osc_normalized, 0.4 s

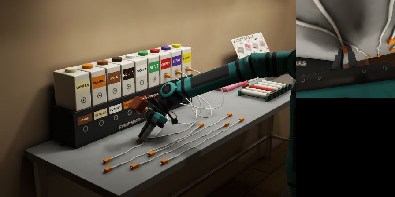R 684 179 27, 34 56 -76, -85 53 0, 14. Camera -175 1549 700, 49 -82 -30, -86 -51 -2

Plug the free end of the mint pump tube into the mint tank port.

[0.029, -0.399, 0.402, -0.005, -0.010, -0.396, 0.86]
